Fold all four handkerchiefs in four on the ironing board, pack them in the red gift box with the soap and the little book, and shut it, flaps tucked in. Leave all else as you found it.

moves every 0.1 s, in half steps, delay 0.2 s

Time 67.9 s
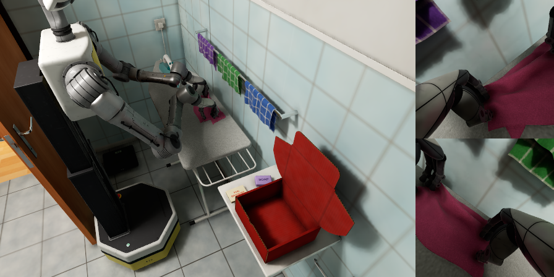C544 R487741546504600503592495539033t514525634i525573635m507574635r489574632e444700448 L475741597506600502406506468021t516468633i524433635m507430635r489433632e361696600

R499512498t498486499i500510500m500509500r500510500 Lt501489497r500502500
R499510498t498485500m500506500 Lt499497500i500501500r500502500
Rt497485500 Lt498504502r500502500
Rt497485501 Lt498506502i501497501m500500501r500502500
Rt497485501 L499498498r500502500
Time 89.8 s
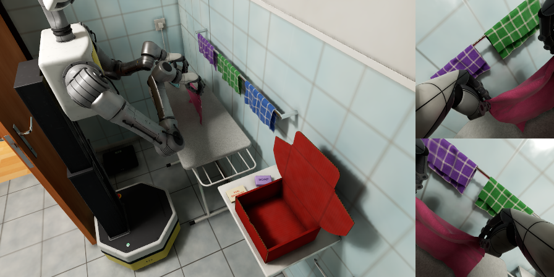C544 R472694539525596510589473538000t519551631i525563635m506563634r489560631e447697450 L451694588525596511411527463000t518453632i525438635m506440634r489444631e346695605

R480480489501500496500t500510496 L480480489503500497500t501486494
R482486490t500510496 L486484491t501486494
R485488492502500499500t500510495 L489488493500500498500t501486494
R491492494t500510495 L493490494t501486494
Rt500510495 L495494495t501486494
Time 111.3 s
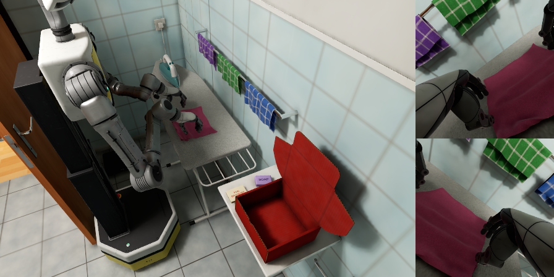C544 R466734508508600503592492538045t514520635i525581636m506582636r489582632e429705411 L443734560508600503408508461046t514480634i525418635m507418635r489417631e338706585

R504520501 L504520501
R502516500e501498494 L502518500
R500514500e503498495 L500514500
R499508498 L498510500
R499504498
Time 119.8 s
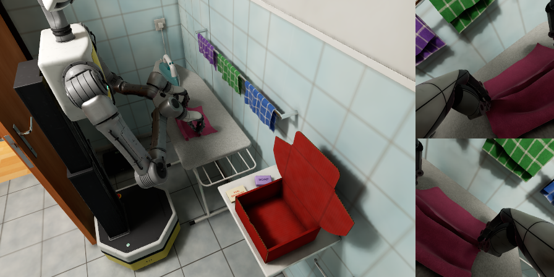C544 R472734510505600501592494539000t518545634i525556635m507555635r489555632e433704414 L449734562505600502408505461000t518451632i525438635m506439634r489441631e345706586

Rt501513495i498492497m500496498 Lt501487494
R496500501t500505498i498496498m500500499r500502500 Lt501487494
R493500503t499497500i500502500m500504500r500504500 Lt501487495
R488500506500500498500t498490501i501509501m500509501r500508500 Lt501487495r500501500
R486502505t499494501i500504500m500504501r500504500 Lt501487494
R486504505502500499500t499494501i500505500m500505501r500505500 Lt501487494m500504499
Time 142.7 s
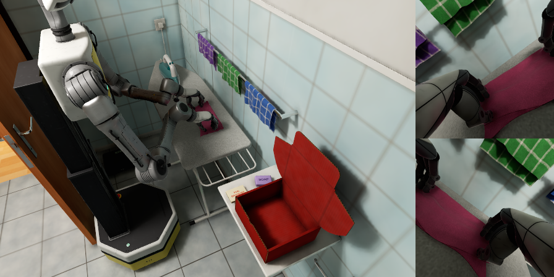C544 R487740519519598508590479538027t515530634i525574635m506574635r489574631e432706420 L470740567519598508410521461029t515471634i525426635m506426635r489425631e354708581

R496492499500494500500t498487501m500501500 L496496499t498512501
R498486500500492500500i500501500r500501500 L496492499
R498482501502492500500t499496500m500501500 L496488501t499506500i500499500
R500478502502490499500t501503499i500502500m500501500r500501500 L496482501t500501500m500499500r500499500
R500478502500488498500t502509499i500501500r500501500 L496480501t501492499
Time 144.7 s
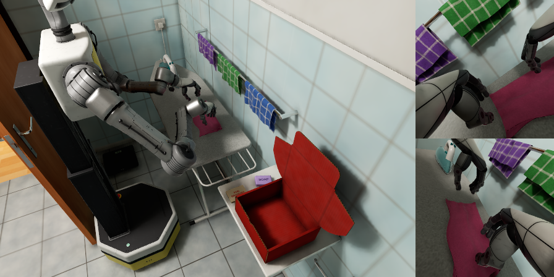C544 R485734531506599513529485595046t514520634i525582636m507582635r489582631e467678414 L464725573519598509410521461036t514476634i525423635m507423635r489422631e351705588

R496496524497462503500t499496500i500503500m500503500r500503500 L481482518m500499500r500499500
R497496522498462501500t500500499i500501500m499500500r501500500 L479482518
R497496522498462501500t500497500i500503500m500504500r500504500 L477484519t500501500i500499500m500499500r500499500
R495496519495462503500i500503500 L477484519t500501500i500499500m500501500r500501500
R496498516496468501500 L477484521i500499500m500499500r500499500
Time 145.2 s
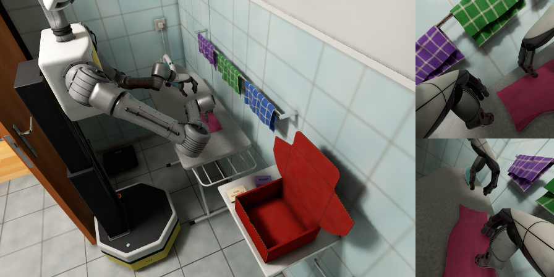C544 R484733538500599512491488599050t513518634i525584635m506584635r489585631e481659425 L459721578519598508410521461039t514476634i525422635m507422635r489421631e347703592

R499498514498478501500e530432558 L476484523m499500500r500499500
R497504512498484501500e519452552 L474486523t500501500i500499500m500498500r500498500
R497506512498488500500e510472543 L474484525t500501500i500501500m501500500r500501500
R496512509498488500500 L474484525t500501500i500499500m500499500r500499500
R496512509498488500500 L472486524i500500499m500501500r500501500
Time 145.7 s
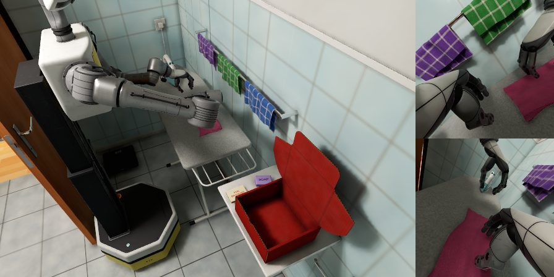C544 R484734542497599510472490595055t513516634i525586635m507586635r489587631e488644438 L454718584519598508410521461041t514477634i525421636m506421635r489420631e341701596

R496514509498490500500 L474488523t500501500i500498500m500499500r500498500
R496512507500492500500 L477488519r500499500
R495510505500492500500 L482488514e481486518
R496508501 L485492513
R496506501500496500500 L488496509
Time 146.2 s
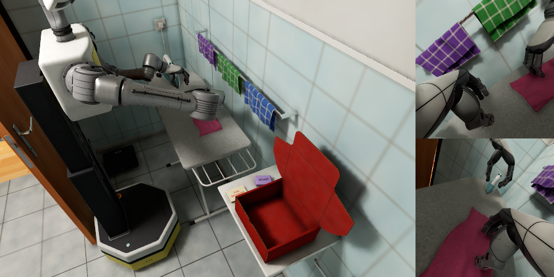C544 R484738545496600509463491592055t513516634i525587635m507586635r489587631e487645443 L447714590519598508410521461043t514478634i525419635m507420635r489419631e334697601

R498504500 L491496504
L496496501
hold
hold
hold
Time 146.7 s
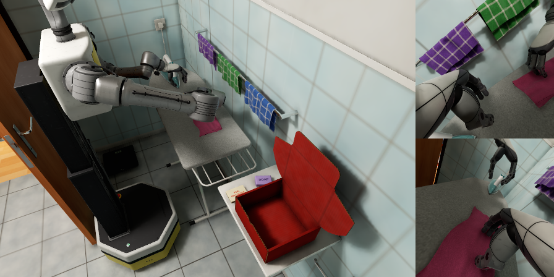C544 R483740545496600508461491592055t513516634i525587635m507586635r489587631e487647444 L445714592519598508410520461043t514479634i525419635m507420635r489419631e332696602

R495500497
R491502496
R489504495
R489502495
R491504496
R495506497
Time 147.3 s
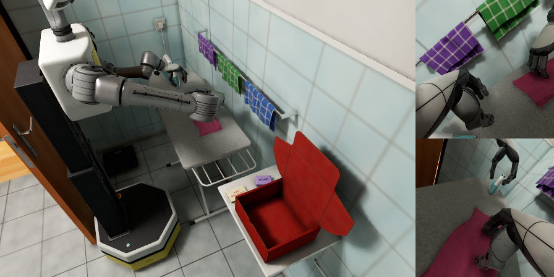C544 R482741545496600508461491592055t513516634i525587635m507586635r489587631e487647444 L445714592519598508410520461043t514479634i525419635m507420635r489419631e332696602

R497506497
hold
R497508497500500500500
hold
hold
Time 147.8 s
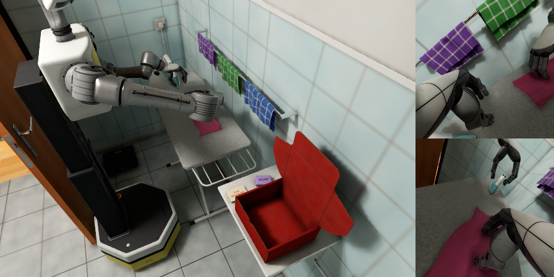C544 R481741545497600508461491592055t513515634i525587635m507586635r489587631e487647444 L445714592519598508410521461043t514479634i525419635m507420635r489419631e332696602

R497506495
Rt500499500
hold
R495506497
hold
R497508497
Rr500499500
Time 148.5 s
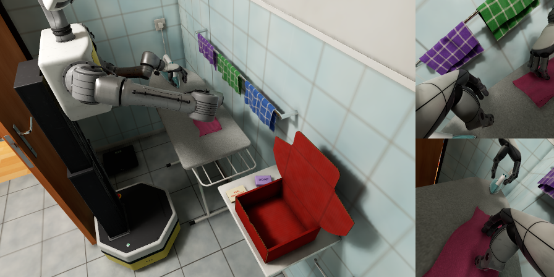C544 R481741545497600508461492592055t513515634i525587635m507586635r489587631e487647445 L445714592519598508410521461043t514479634i525419635m507420635r489419631e332696602

Rt500502501i500499500m500499500r500497500
R497506497t500508500i500496500m500498500r500494500
R494508499t500503500i500497500m500497500r500498500
R494508501t500507500i500497500r500497500
R494506501t500500501r500500499
R494506501t500505500i500498500m500499500r500498500
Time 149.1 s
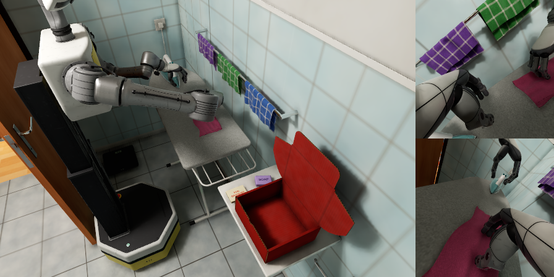C544 R481741545497600507461492592052t513515634i525583635m506584635r489583632e487647445 L445714592519598508410521461043t514479634i525419635m507420635r489419631e332696602

R493506503t501512498i500495499m500497499r500496500
Rt501505500i500498500m500497500r500499500
R493506503t500503500i500499500m500499500r500497500
Rt501509499i500496500m500498500r500496500
R494506501t501504500i500497500m500497500r500498500
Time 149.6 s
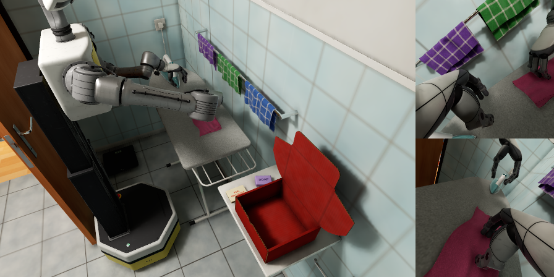C544 R481741546497600507461492592047t513516634i525580635m506581635r489579631e486647446 L445714592519598508410521461043t514479634i525419635m507420635r489419631e332696602

R496506501t500503500i499500500m500499500r500499500
R493504503t501509500i500498500m500498500r500497500
R493506503t500501500i500499500r500499500
R493506503i500496500m500495500r500498500
R495506503t501505500i500499500m500501500r500498500
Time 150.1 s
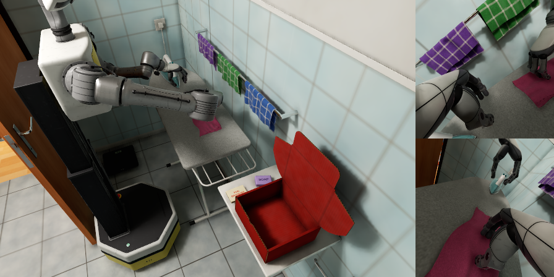C544 R481741546497600507461492592043t513517634i525576635m506578635r489575631e486647446 L445714592519598508410521461043t514479634i525419635m507420635r489419631e332696602

R495506503t501512499i500497500m500500499
Rt500503500m500497500r500498500
R493504503i500496500r500498500
R493504503r500498500
R493506503i500497500m500496500r500497500
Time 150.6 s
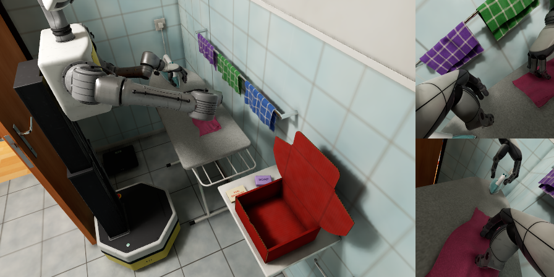C544 R481741547497600507461492592040t513517634i525572635m506575635r489572631e486647447 L445714592519598509410521461043t514479634i525419635m507420635r489419631e332696602

R493506503t501505500i500499500m501500500r500497500
Rt501512499i500497499m500499499r500496500
R495506503t502521497i499493498m500497499
Rt503528495i499490497m499495498
R493504504502500500500t502522496i499491498m500494499r500498500
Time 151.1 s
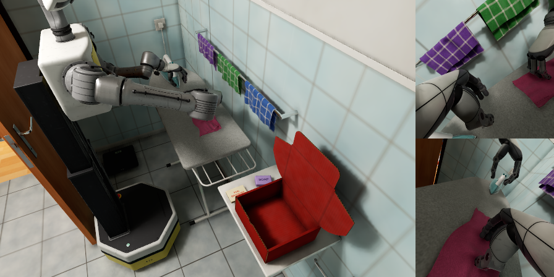C544 R480741548497600507461492592031t514521634i524566634m507571634r489567631e486647447 L445714592519598509410521461043t514479634i525419635m507420635r489419631e332696602

R493500503500500500500t499494502i501504502m500500501r500498500
R494498501t498490504i501504503m500499502r500498500
R496502499498500500500t499494503i501502502m500498501r500497500
R496504499t500500502i500498501m500496501
R496506499498500500500t500501501i500497500m500496500r500497500
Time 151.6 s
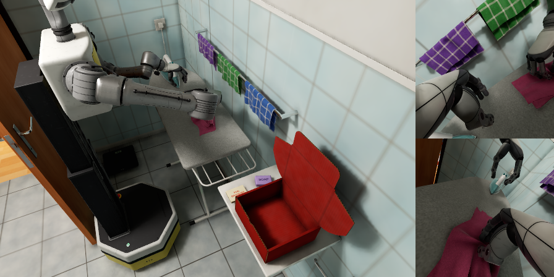C544 R479742549497600507461493592014t516534633i525564635m506566635r489564631e486648449 L445713592519598508410521461043t514479634i525419635m507420635r489419631e332696602

R498506500498500500500t500503501i500497500m500495500
R496508501498500500500t501504501i500494500m500495500r500495500
R496506501499500498500t500502500m500495500r500495500
R496508501t500499500i500494500m500495500r500495500
R496506501i500494499m500495500r500495500
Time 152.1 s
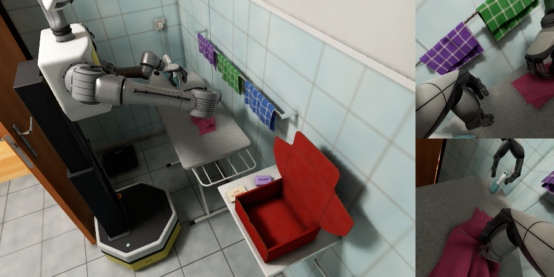C544 R479741549498600504461495592006t516535635i525557636m506559635r489558631e486647450 L445713592519598509410521461043t514479634i525419635m507420635r489419631e332696602

Rm500495500r500495500
R498506500t501504499i500498499m500500499
R499508498t501513497i499495498m500498498
Rt502521494i498492497m500496498
R496506499t503525492i498492496m500495498
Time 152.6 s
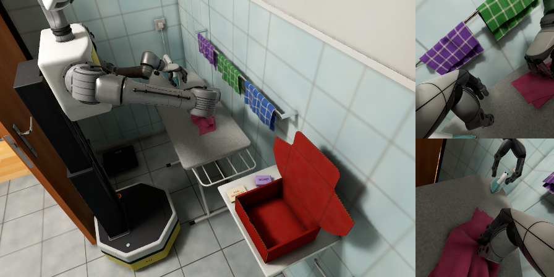C544 R479742550499600504461496592000t516535634i524549634m506554634r489552631e486647450 L445714592519598508410521461043t514479634i525419635m507420635r489419631e332696602

Rt503523492m499496498
Rt502522492i496490495m499496498
Rt502522492i496490496
Rt502521492
Rt502521492i497489495
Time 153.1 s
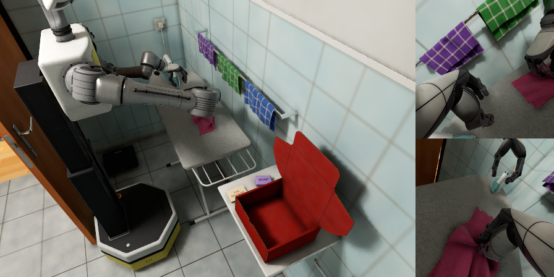C544 R479742550499600504461496592000t517539634i524551635m506551634r489552631e486647450 L445714592519598508410520461043t514479634i525419635m507420635r489419631e332696602

Rt502521492m500496498
Rt502521492
Rt502521492
R496506499t502520493i496490495
R497508497t501514496i498496498m500500499r500503500
R497508495t500505499i499504500m500506501r500507500
R497508495t500499500i500509500m500510501r500508500
R497508495t500499501m501507501r500506500
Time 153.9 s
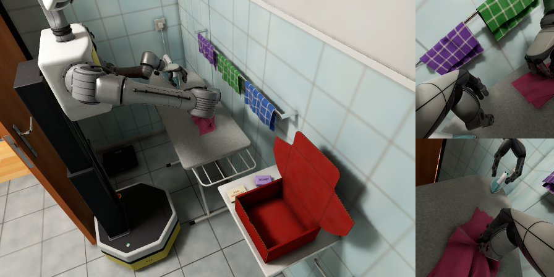C544 R479742549499600504461495592000t517541634i525553635m506553634r489553631e486647450 L445713592519598509410521461043t514479634i525419635m507420635r489419631e332696602

R497508495t499496501i500509500m501507501r500506500
R497508493t499495501
R497508493t499492501m500504500r500505500
R498508491t498491501
R498508491t498488502i500502501m499505501r500503500
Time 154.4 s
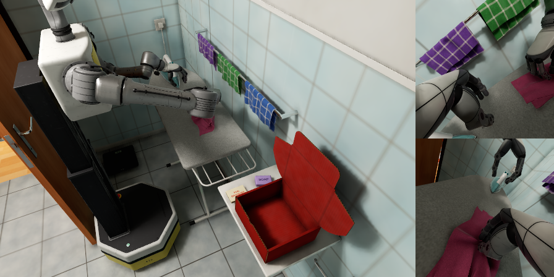C544 R480742549499600505461495592006t517542633i525565635m507563635r489564631e486647449 L445714592519598508410521461043t514479634i525419635m507420635r489419631e332696602

R498506489t498486503i500503501m499505501r500503500
Rt497485503i500504501m500506501
R500508490t497484502i500505500m500505500r500503500
R501508488t497483502i500505500m500505500
Rt497483502m500501500
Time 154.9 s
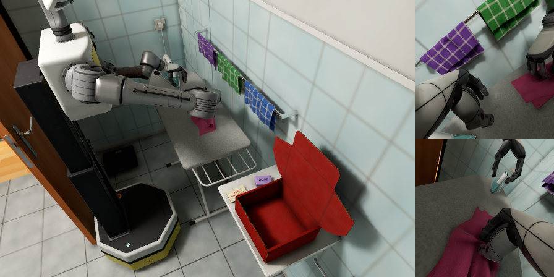C544 R480742548499600505461495592015t516538633i525568636m506569636r489568631e486647449 L445714592519598508410521461043t514479634i525419635m507420635r489419631e332696602

R501508488t497482502r500502500
R503508486t497481501i500502500m500501500r500504500
R503508486t497481501i500501500r500503500
R501508488t497482501i500502500m500503500r500503500
R501508488t497484501r500502500
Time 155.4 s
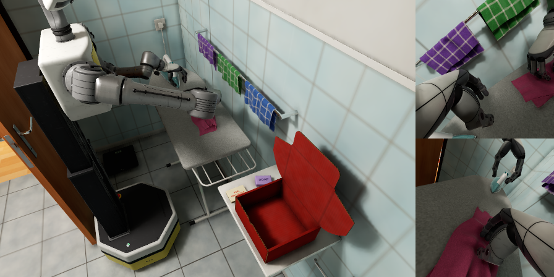C544 R480742547499600505461495592028t515528633i525573636m506572635r489573631e486647448 L445714592519598508410521461043t514479634i525419635m507420635r489419631e332696602

R501508488t497484501i500503500m500503500r500503500
R501508488t498486501
R501508486t498486501i500503500m500503500r500503500
hold
R501508488500500502500t498487500i500503500m500503500r500503500
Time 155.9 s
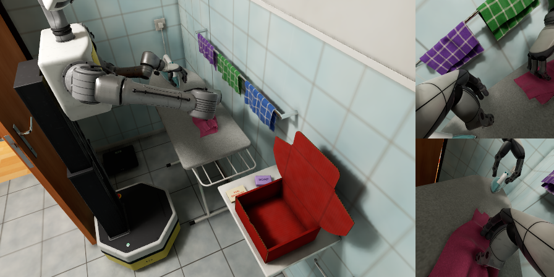C544 R480741547499600505461495592039t514521634i525576636m506576635r489577631e486647447 L445714592519598508410521461043t514479634i525419635m507420635r489419631e332696602

R501508488
R503506488t498488500i500503500m500503500r500503500
R501506488
R501506488i500503500m500503500r500503500
R501506488
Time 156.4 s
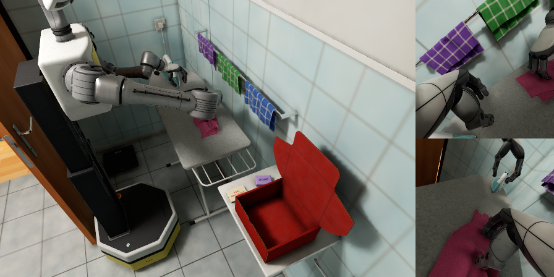C544 R481741545498600504461496592049t513515634i525580636m506581636r489581631e487646446 L445714592519598508410521461043t514479634i525419635m507420635r489419631e332696602

Rt499493500
Ri500499500m500499500
R500506492t500505499i500496499m500498499r500496500
Rt501512499i500493499m500496499r500493500
Rt501516498i499492499m500496499
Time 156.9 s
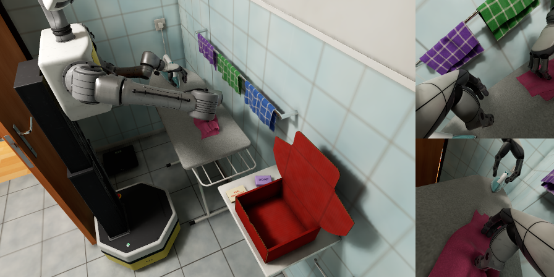C544 R481741545498600504461496592050t513515634i525581635m506582635r489582631e487646446 L445714592519598508410521461043t514479634i525419635m507420635r489419631e332696602

Rt501512499i500495500r500496500
Rt500507499m500498500r500496500
Rt500503500m500498500r500496500
Rt500501500r500496500
Rt500501500i500501500 L499500498
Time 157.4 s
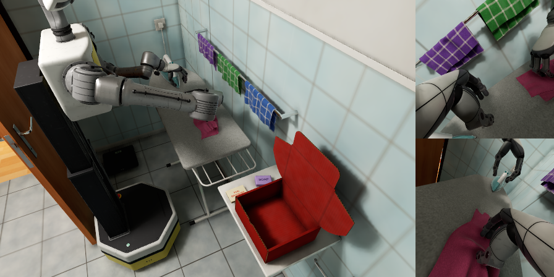C544 R482742544498600504461496592035t514524633i525573635m506577634r489573631e487646445 L445714592519598508410520461043t514479634i525419635m507420635r489419631e332696602

R497500497502500500500t500501500 L502502492
R497496497504500501500 L508504485i500501500
R497488495506500501500t500499501i500503501m500502501r500504500 L516508477500502498500
R497480495505500503500t500498501i500505501m500503501r500508500 L522512468t500499500i500501500m500501500r500501500
R499472494507500504500t499496500i500506500m500505500r500510500 L526516459500500500500i500501500
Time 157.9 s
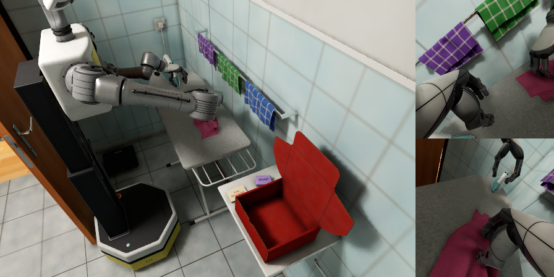C544 R481741544498600505461494592035t514524633i525574635m506576634r489571631e487646444 L447714590519598508410521461043t514479634i525420635m507420635r489419631e334697600

R500472492507500504500t500499500i500503500m500502500r500506500 L529520453r500502500
R500476492507500504500t500499500i500502500m500501500 L530522451t500495499i500503499m500501499
R500482492509500504500t500501500i500499500m500499500r500499500 L529522453t500499500i500501500m500501500e537518474
R501488488508500502500i500499500r500499500 L528520457t500498500i500501500r500501500
R502492484508500502500t500502500i500498500m500498500r500498500 L526520461t500493499i500504500m500502500r500502500
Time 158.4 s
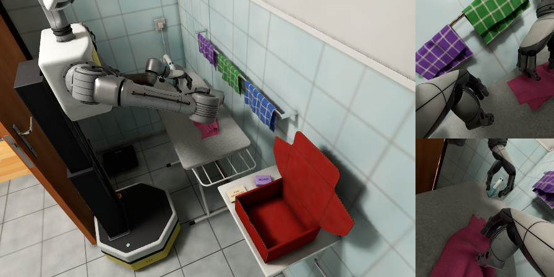C544 R482735543494599513461486591043t514521634i525580636m506580635r489581631e487646438 L455720578519598508410521462037t514475634i525422635m507421635r489421631e343703592

R501496478505500503500t500505500i500497500m500499500 L523520464t500499500i500502500m500502500r500502500
R504496472505500503500t500501500i500499500 L520520466t500499500m500501500r500502500
R505496468505500503500t500501500i500498500r500498500 L519520470499500498500t500494499i500503499m500502499
R506496464505500503500t500507499i500495499m500497500r500497500 L516520475t500500501i500502500m500502500r500502500
R507498463508500502500t500502500i500498500m500498500r500498500e492512463 L513518478t499500500i500501500m500501500
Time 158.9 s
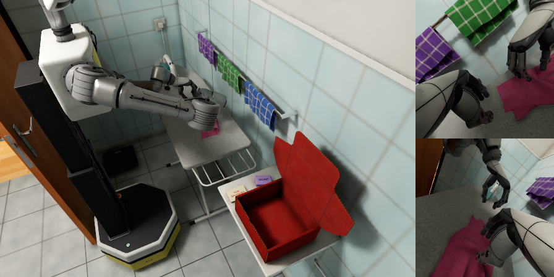C544 R483734538492598518461481590038t514524634i525578636m506579635r489579631e486648430 L461726570519598508410521462033t515473634i525425635m507423635r489424631e349707585

R506498464508500502500i500499500m501500500r500498500 L510516482500502500500t500494499i500504500m500503500
R506498466505500503500t500505499i500496500m500499500 L508518485t500501500i500500501m500501500
R505498468505500503500t500501500i500499500m500498500r500498500 L505518487
R504498474505500503500t500501500i500499500m500499500 L505518489
R503500480t500506499i500496499m500498500 L504516491i500499500
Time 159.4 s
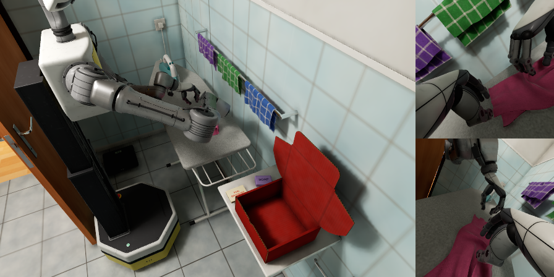C544 R485733529490597524462475589029t515529634i525572635m507577635r489576631e484651420 L465731565519598508410521462026t515469634i525428636m507426635r489425631e352708581

R502504484502500500500t500499500i500501500 L504516491
R501508488 L504516493e507500497
R498514489t499496501 L501514494e504498499
R497516493 L501514496e502500499
R497514495 L499512498
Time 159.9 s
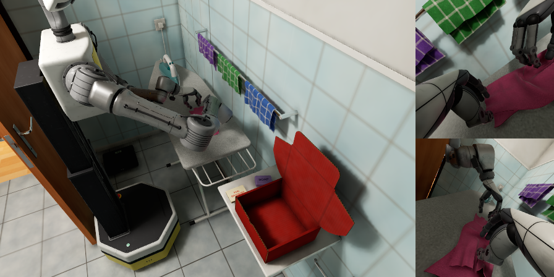C544 R487735524489596526462472588029t515529634i525573635m506574635r489574631e482654416 L467735563519598508410521462030t515472634i525426636m507426635r489425631e352709580

R497512495 L498508500
R499506498 L498504500
R498504500
R498500500
hold
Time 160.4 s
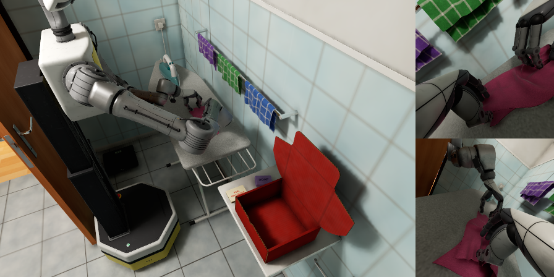C544 R487738523489596526462472588030t515528634i525574635m506574635r489574631e481656415 L467738562520598508410521462030t515472634i525426636m507426635r489425631e352709579

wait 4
R496498501 L498500501
hold
hold
R498498501
hold
hold
hold
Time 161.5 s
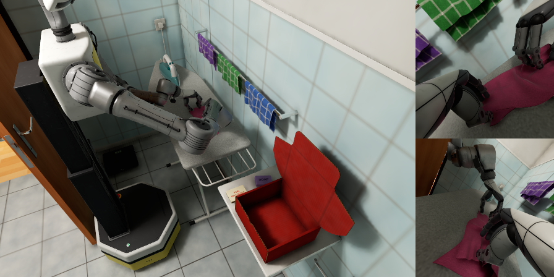C544 R486738523489596526462472588030t515528634i525574635m506574635r489574631e481656416 L467738562520598508410521462030t515472634i525426636m507426635r489425631e352709579

R498500500 L500502502
R498502501 L500506502
R496504501 L500508500
L500508500
R498500500 L500506500
R498500501 L498504500
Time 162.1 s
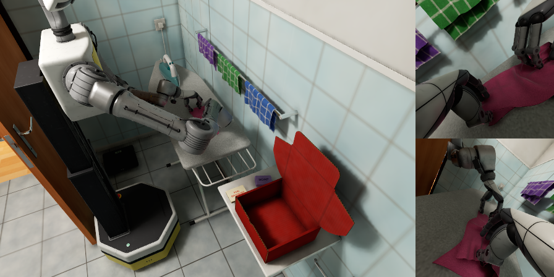C544 R486739523489596526462472588030t515528634i525574635m506574635r489574631e480657416 L467740563520598508410521462030t515472634i525426636m507426635r489425631e352709579

L498504501
hold
R500500500
R498502500
Lt500501501
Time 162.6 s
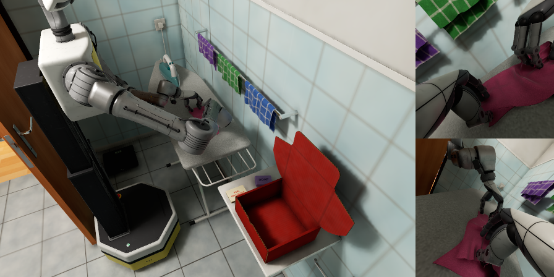C544 R486739524489596526462472588030t515528634i525574635m506574635r489574631e480657416 L467740563519598507410521462030t515472634i525426636m507426635r489425631e352709579

hold
R500500500
R501500496
R501500494t500499500 Lt500502500
R501502494 L498502500
R499502494
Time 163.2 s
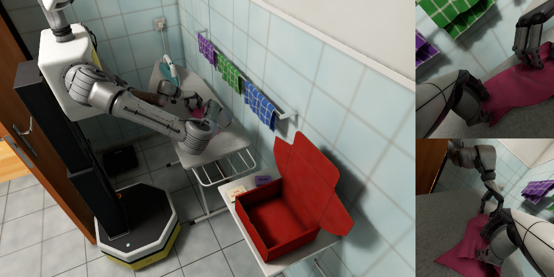C544 R486740523489596526462472588029t515529634i525574635m506574635r489574631e480657416 L467740563519598507410521462030t515472635i525426636m507426635r489425631e352709579

R499502494
R499504494t499496501 L498504501
R501504494
R500504492t499494501
R500504492t499492501
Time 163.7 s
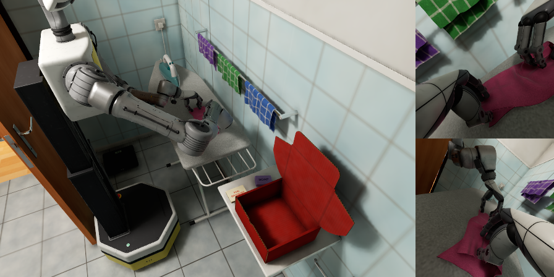C544 R487740522489596526462472588026t516532633i525574635m506574635r489574631e480658415 L467740563520598507410521462030t515472634i525426636m507426635r489425631e352709579

R500504492t498491501
R502504492t498489502
R502504492t498488502 L498502500t500502500
R502504492t498487502
R500504492t498486502
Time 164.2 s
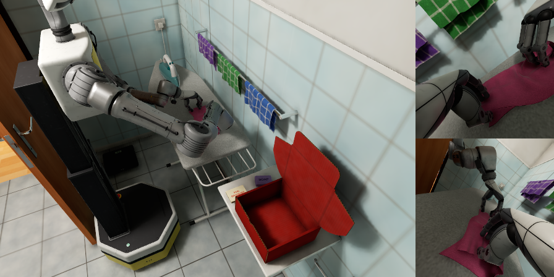C544 R488741520489596526462472588025t516533633i525574635m506574635r489574631e479658414 L467740563519598507410521462030t515472634i525426636m507426635r489425631e352709579

R500504492t497485502 L500504500t500503501
R500506492
R502506490t497485502
R502506490t497484502 L498504501
R502506490
